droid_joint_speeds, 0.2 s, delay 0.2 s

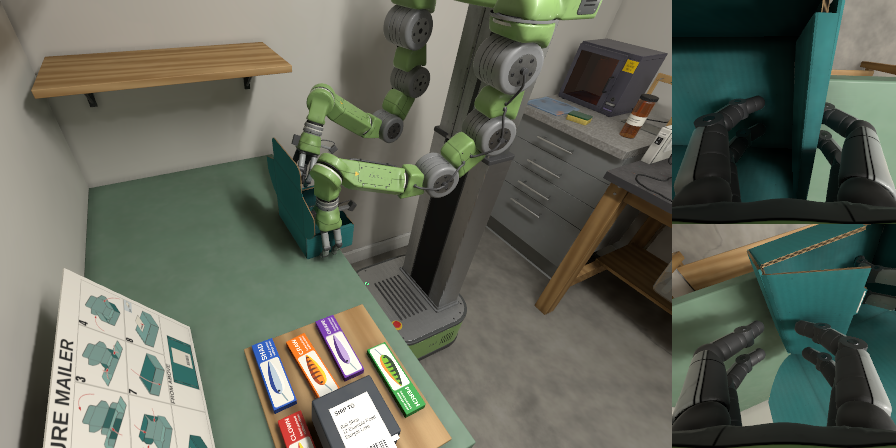R joints -7 -16 32 108 149 121 73, 483 -99 929, 40 24 -88, 16 93 33, 33, tips 19 -29 147, 18 20 145, -18 30 147, -18 -32 147. L joints -10 -3 38 71 51 -132 -31, 492 112 836, 1 -4 -100, 1 100 -4, 44, tips 19 30 147, 18 -29 146, -18 -30 147, -18 31 146. Torso joints 738. Base. Camera 830 804 1550, -37 -68 -64, -89 44 4

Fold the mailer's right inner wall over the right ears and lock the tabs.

[0.00, -0.01, 0.00, 0.00, 0.01, -0.01, 0.00, 0.78, 0.000, 0.013, -0.002, 0.000, -0.012, -0.005, 0.000, -0.018, -0.004, 0.000, 0.018, -0.005, 0.00, 0.00, 0.00, 0.00, 0.00, 0.00, 0.00, 0.56, 0.000, 0.000, 0.000, 0.000, -0.005, -0.001, 0.000, 0.000, 0.000, 0.000, 0.000, 0.000, 0.000, 0.000, 0.000, 0.00]
